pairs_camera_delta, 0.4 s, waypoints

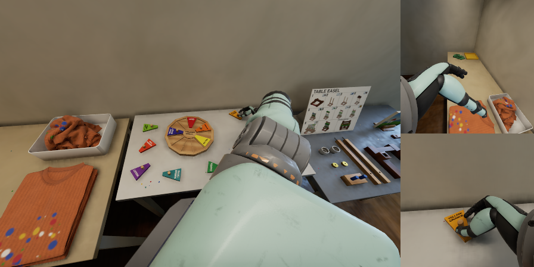R 265 -131 885, -77 26 58, 21 -76 62, 15, tips 13 20 105, 13 59 106, 5 36 62. L -507 41 38, -20 -23 95, 97 -21 15, 81, tips 13 10 103, 18 -89 104, 3 -89 105. Base. Head -54 50. Camera 633, 4 -62 -78

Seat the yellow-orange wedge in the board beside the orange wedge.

R: position x=-7 y=+5 z=+8 rotation rx=+0.1 ry=+0.0 rz=+0.0 grip=-13 thumb thumb_x=+0 thumb_y=+8 thumb_z=+0 index index_x=+1 index_y=-11 index_z=+0 middle middle_x=+0 middle_y=+1 middle_z=+0 | L: position x=+0 y=+0 z=+0 | base forward=+0 left=+0 turn_left=+0.0 | head pan=+0.1 tilt=+0.0
